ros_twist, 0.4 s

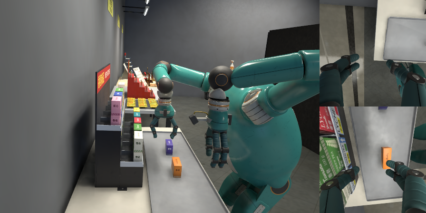R 395 -4 906, -4 0 -100, -100 3 4, 61, tips 0 -40 145, 12 39 147, -12 38 147. L 303 437 992, 0 0 -100, 1 -100 0, 62, tips 0 40 145, 12 -39 146, -12 -39 146. Base. Camera 550 1127 1293, -11 -97 -21, -99 10 6

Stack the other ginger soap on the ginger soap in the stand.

right_twist: {linear: {x: -0.135, y: 0.039, z: -0.147}, angular: {x: 0.01, y: 0.15, z: -0.02}}
right_gripper: {position: 0.062}
right_thumb: {thumb_x: 0.000, thumb_y: 0.000, thumb_z: 0.000}
right_index: {index_x: 0.000, index_y: 0.000, index_z: 0.000}
right_middle: {middle_x: 0.000, middle_y: 0.000, middle_z: 0.000}
left_twist: {linear: {x: 0.000, y: 0.000, z: 0.000}, angular: {x: 0.00, y: 0.00, z: 0.00}}
left_gripper: {position: 0.062}
left_thumb: {thumb_x: 0.000, thumb_y: 0.000, thumb_z: 0.000}
left_index: {index_x: 0.000, index_y: 0.000, index_z: 0.000}
left_middle: {middle_x: 0.000, middle_y: 0.000, middle_z: 0.000}
cmd_vel: {linear: {x: 0.000, y: 0.000}, angular: {z: 0.000}}
